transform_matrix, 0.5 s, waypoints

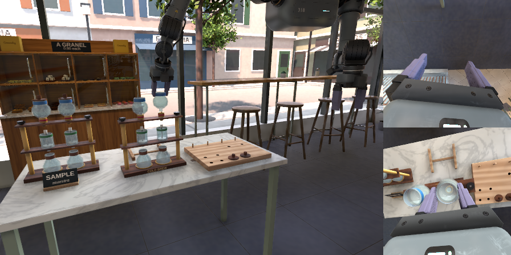R 64 -746 1081, -41 -11 -90, -24 97 0, 49. L 389 -50 1033, 0 0 -100, 0 100 0, 94. Base. Camera 1110 -818 1181, -95 20 -25, 21 98 -2
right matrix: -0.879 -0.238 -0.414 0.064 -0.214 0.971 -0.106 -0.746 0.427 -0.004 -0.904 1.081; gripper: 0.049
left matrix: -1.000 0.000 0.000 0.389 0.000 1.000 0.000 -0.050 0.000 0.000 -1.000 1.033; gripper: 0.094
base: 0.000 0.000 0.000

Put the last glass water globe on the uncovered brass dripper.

right matrix: -0.879 -0.238 -0.412 0.065 -0.213 0.971 -0.105 -0.746 0.425 -0.004 -0.905 1.069; gripper: 0.043
